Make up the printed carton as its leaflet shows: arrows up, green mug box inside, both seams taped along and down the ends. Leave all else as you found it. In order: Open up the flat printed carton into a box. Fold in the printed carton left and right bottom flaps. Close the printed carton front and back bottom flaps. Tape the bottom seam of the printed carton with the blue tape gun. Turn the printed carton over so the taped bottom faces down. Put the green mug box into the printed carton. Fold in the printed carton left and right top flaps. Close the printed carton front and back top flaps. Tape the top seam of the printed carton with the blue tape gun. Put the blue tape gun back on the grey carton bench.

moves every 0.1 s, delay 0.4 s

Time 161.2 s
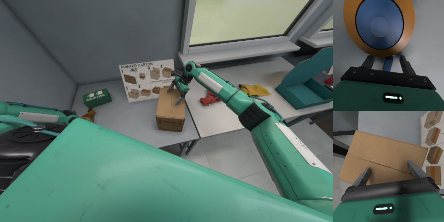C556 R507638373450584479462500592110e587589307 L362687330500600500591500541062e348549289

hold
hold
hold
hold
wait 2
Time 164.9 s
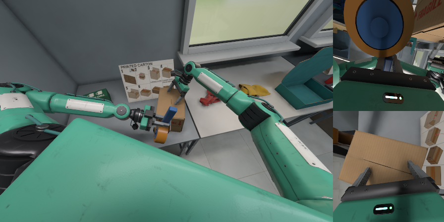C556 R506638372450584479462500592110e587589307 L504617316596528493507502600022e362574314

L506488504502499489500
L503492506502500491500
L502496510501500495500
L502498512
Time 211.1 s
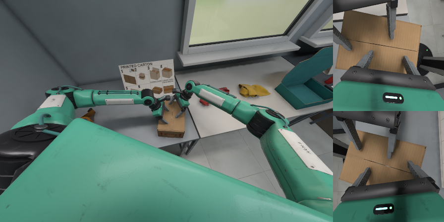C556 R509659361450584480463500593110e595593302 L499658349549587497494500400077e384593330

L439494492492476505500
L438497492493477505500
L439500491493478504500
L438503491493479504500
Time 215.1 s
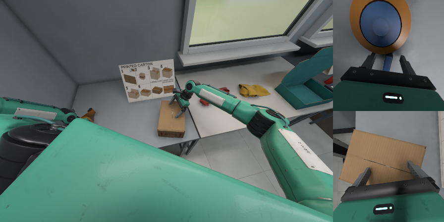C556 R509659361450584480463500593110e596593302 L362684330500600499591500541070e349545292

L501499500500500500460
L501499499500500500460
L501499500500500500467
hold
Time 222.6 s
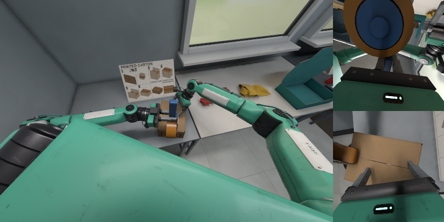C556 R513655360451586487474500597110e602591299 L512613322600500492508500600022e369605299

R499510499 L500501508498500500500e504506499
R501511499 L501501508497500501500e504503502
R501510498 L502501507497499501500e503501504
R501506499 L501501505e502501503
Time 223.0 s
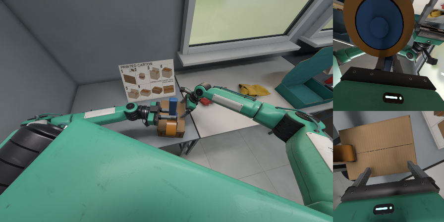C556 R523655360457590503507500600110e613587295 L512613325600500492508500600022e368606300

R501506499 L500501503498500500500
hold
L501501500
hold
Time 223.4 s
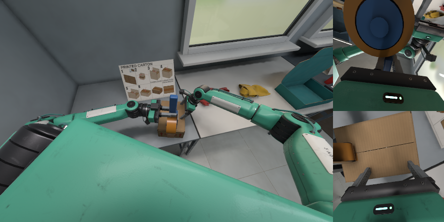C556 R523659360457590503507500600110e612589295 L512613328600500493507502600022e370607301

L501502506498500501500
L502502515496500501500
L503503525494500501500
L503503535492499501500
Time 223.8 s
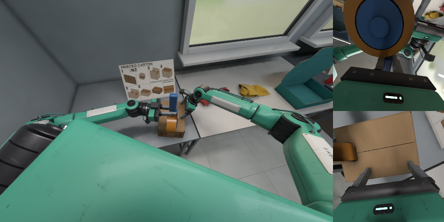C556 R523659361457590503507500600110e612589295 L512613329600500492508503600022e371607301

L504503543490499501500e516508514
L505504549488500502500e520509517
L505505553486500502500
L505507557486499502500e526509521
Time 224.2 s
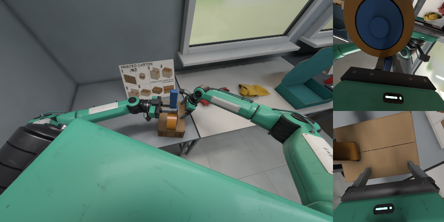C556 R523659361457590503507500600110e612589295 L513612334600500492508507599022e373607304

L505509560485499502500e529509522
L506510561484499502500e532506525
L506512561485499502500e537509523
L506513559486499502500e539507523
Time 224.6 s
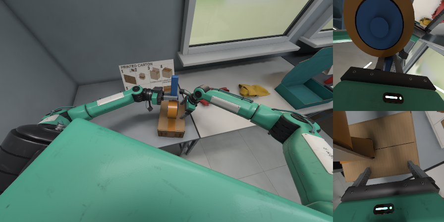C556 R523659361457590503507500600110e612589295 L514612356600499492508527596022e380610312

L505514555487499502500
L505515553488499502500
L505516548488499502500e543501521
L504517542489499502500e543500518
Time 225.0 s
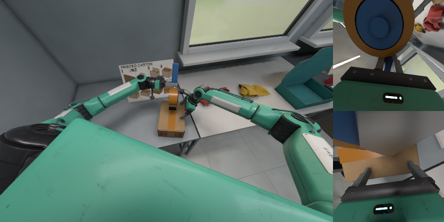C556 R523659361457590503507500600110e612589295 L516615383600499492508552585022e394613323

L504517535491499502500
L504515527495499501500
L503516518498500501500
L502514510497500501500
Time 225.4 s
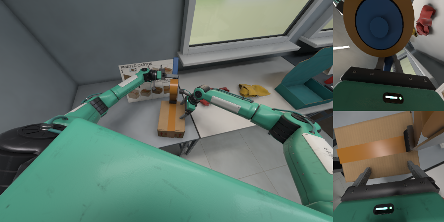C556 R523659360457590503507500600110e612589295 L518620406600499492506571570022e411613333

L501510502
L500505496
L500500493
L499495492
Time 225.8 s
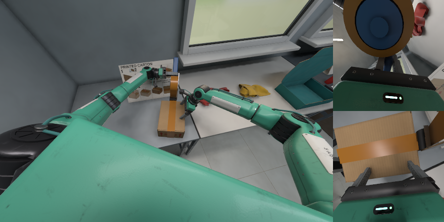C556 R523659360457590503507500600110e612589295 L519627418600499492505579562022e425611339

L500494493
L500495494
hold
L501498496
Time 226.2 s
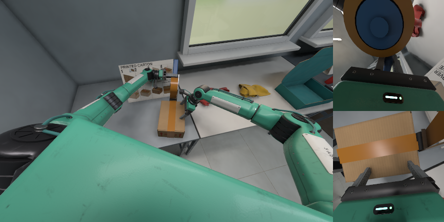C556 R523659360457590503507500600110e612589294 L519631418600500493504580560022e426612339

hold
hold
L501503497
L501507498
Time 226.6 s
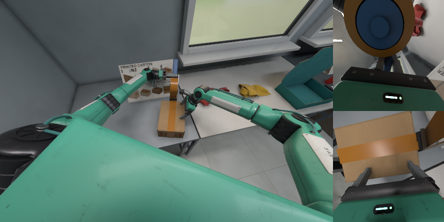C556 R523659360457590503507500600110e612589294 L518629417600500493504578563022e423612337

L501513497
L501518497
L501520497
L501517496
L501505490502500500500
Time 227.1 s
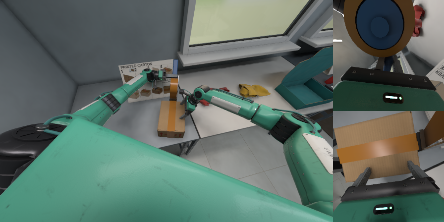C556 R523659360457590503507500600110e612589294 L518631417600500493504578562022e424613337

L500492484507500499500
L498486482508501499500e481503493
L498487483508501499500
L499490484506501499500
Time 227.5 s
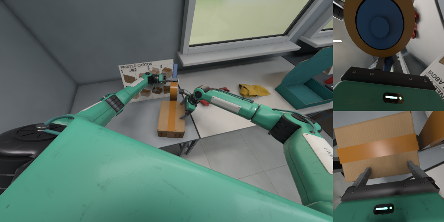C556 R523659360457590503507500600110e612589294 L518639416600500493504578563022e428614337

L500492488505501500500
L502494504500502500500
L503496519495502500500
L503496517
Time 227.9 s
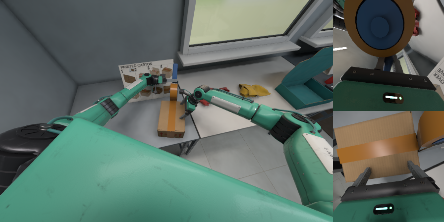C556 R523659360457590503507500600110e612589294 L518635410600500494505566575022e420617333

hold
L500498499499499500500
hold
L499499499500500501500
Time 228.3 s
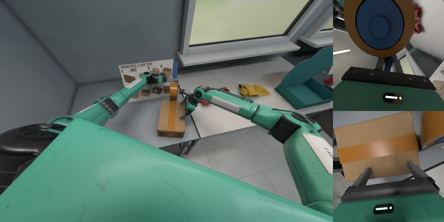C556 R523659360457590503507500600110e612589295 L518633413600500492506564577022e422615335

L495498500504502507500
R501505499 L488496499509504513500
R501498499 L472496493515508519500
R504490498 L456499486519511524500
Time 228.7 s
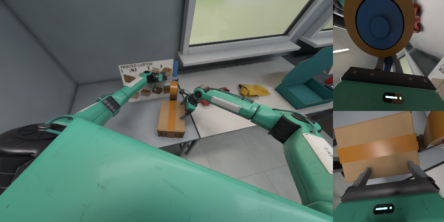C556 R523659360457590503507500600110e612589295 L518633414600500493506564576022e423615335

R517477494 L445502479520514524500e452467501
R530468487 L440504473519515521500e453469495
R534465481 L440507469516515519500
R530464478 L442509467514515517500
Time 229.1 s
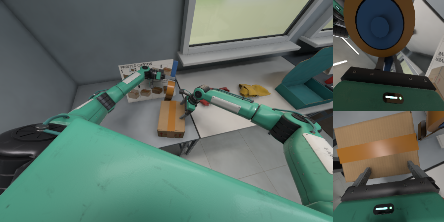C556 R523659360457590503507500600110e612589294 L514633413598515489501556583022e415609338

R526463475 L441512467513515515500
R521464474 L442514468512514514500
R515470477e519483485 L442514466511514513500
R509479482 L444514465510514513500
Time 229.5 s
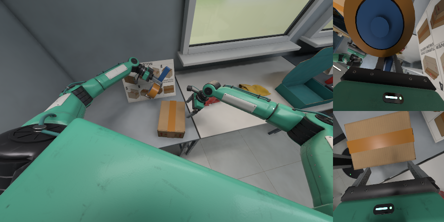C556 R534647355458591503507500600110e624582288 L487635402581555480506527596022e393596334

R505489489 L444515465509514513500
L444515465509514512500
L445516466508513511500
L445516466508513511500
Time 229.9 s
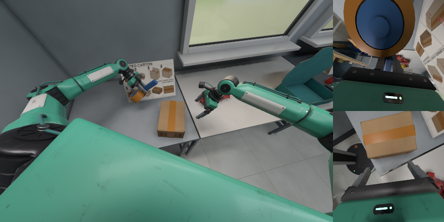C556 R543632345458591504507499600110e635574280 L461642388562575477523511597022e375586324

L446516465508513511500
L446515465507513512500
L446516466507513512500
L447516467507513512500
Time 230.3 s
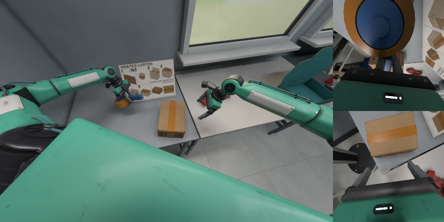C556 R545629343458591503507500600110e637573278 L436649373543588478541503591022e361575312

R501499499 L447517467506513512500
L447517468506514512500
L446518468506514513500
L446519469506514513500
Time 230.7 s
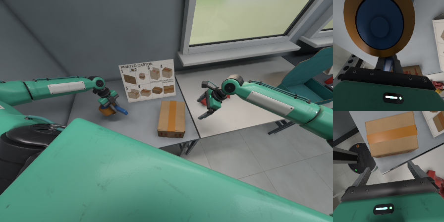C556 R545630343458591503507500600110e637573278 L412658358524595482559500581022e353559301

L448520470505514508500e498484492
L451521471504515502500e499489494
L457523476504515498500e499495496
L465522481504514497500e500501500
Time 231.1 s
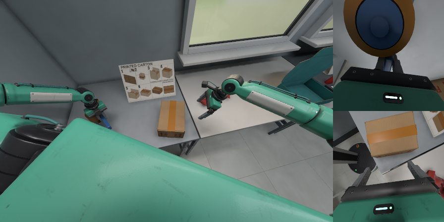C556 R545629343458591503507500600110e637573278 L388667344503599488574506567022e350546295

L480516490504509498500
L492510495503503499500
L498507498
L499507498
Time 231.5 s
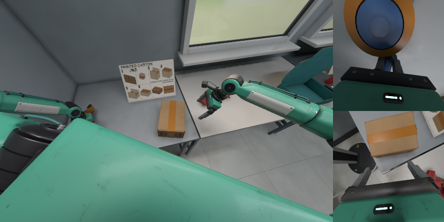C556 R545630343458591503507500600110e637573279 L367677332498600495588505548022e350541292

L500505499
L501504499502500501540
L500501499501500501540
L501499499500500500538
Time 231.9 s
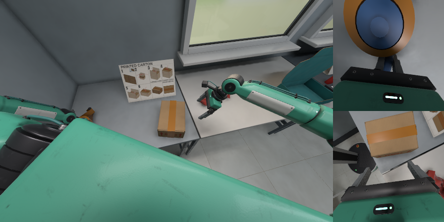C556 R545629343458591503507500600110e638573278 L361684329501600499591500541022e350544293

L501499499
hold
hold
hold
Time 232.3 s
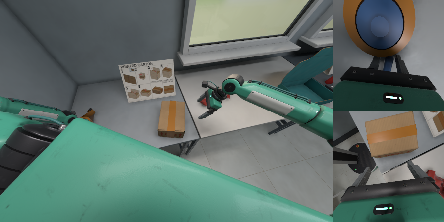C556 R545629343458591503507500600110e638573279 L361686329500600500591500541054e350546294

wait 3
R501499498
hold
hold
R501499499
hold
L500497499
L500487497
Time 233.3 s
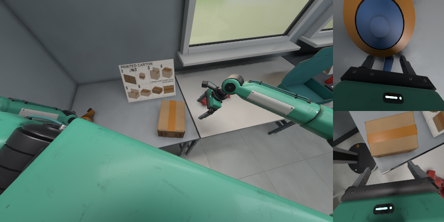C556 R545629343458591503507500600110e638573278 L361686329500600500591500541070e350546294

L501475494
L502462486
L501452477500500500540
L497448470
L492449467499500500500e509448476
L485452466e510452471
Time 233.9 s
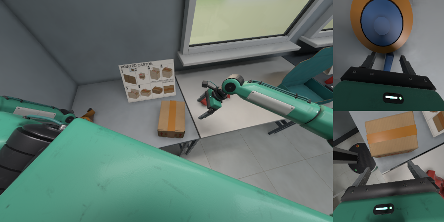C556 R545629343458591503507500600110e638573278 L361681328500600500591500541070e350540292

L480457466500500500500e510459466
L482467471
L488477479
L494488488500500500500
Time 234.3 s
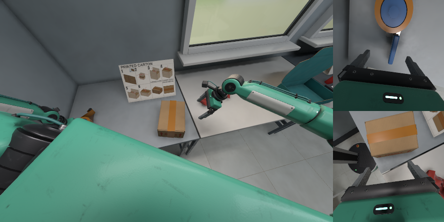C556 R545629343458591503507500600110e637573278 L359659316500600499591501541110e353517284

hold
hold
hold
hold
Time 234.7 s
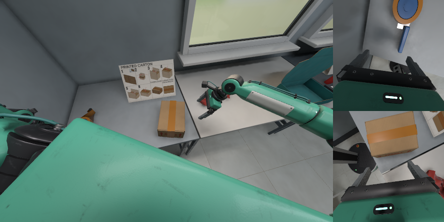C556 R545630344458591503507500600110e637573279 L352645304500600500591500541110e357503270

hold
hold
hold
hold
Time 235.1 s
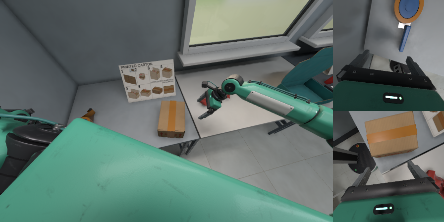C556 R545630344458591503507500600110e637573279 L352644303500600500591500541110e357503269

hold
hold
hold
hold
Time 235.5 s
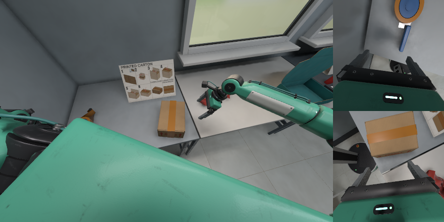C556 R545630344458591503507500600110e637573279 L352644303500600500591500541110e357503269

hold
hold
hold
hold
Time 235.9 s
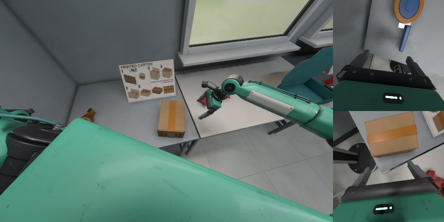C556 R545630344458591503507500600110e637573279 L352644303500600500591500541110e357503269

hold
